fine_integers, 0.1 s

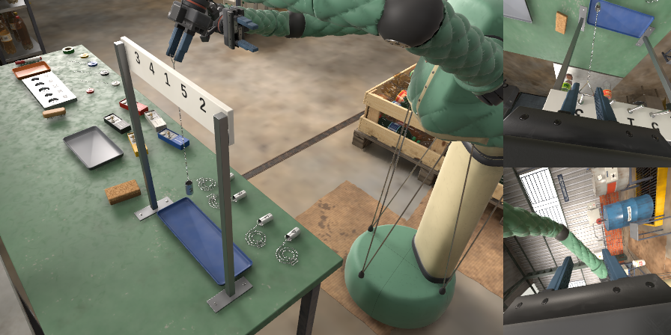R 760 161 541, -61 79 0, -1 0 -100, 55. L 958 304 554, 41 35 -84, -65 76 0, 29. Camera 745 1288 1002, 1 -77 -64, -100 -2 0
75950,16124,54148,-15084,-5096,5221,5465,95774,30352,55430,-8952,24351,2673,2915

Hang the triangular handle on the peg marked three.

75969,16133,54139,-15085,-5094,5227,5465,95796,30359,55425,-8955,24354,2680,0
